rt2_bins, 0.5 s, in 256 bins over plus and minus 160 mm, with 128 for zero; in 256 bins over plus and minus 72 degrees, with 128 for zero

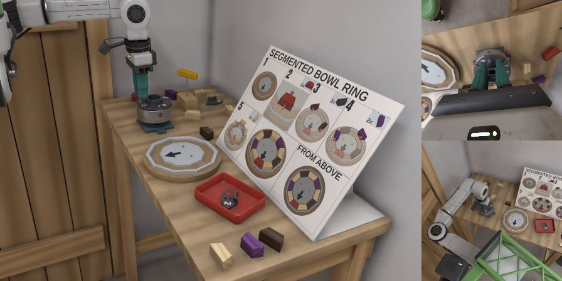R 719 -256 110, 3 -2 -100, 94 35 2, 21. Base. Camera -337 -327 527, 87 -11 -48, -11 -99 4

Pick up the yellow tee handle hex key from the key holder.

0 182 74 160 111 115 151 47 128 128 128
